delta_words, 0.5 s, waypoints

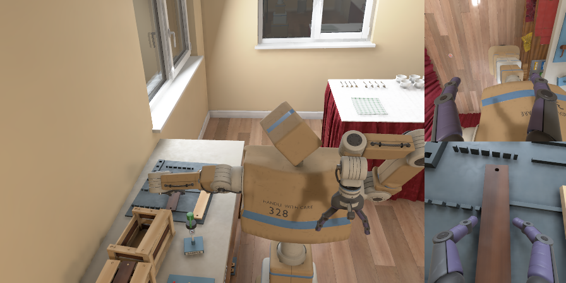R -284 1239 1572, 6 79 61, 100 0 -10, 64, tips 0 -41 146, 0 40 146. L 364 832 834, 0 100 0, -99 0 16, 126, tips 0 75 146, 0 -74 147. Base. Camera 1271, -3 50 86, 100 6 0

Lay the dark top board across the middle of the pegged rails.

R down 3 tipaway 0 close 4t500506500i500494500 L right 0 B500500500
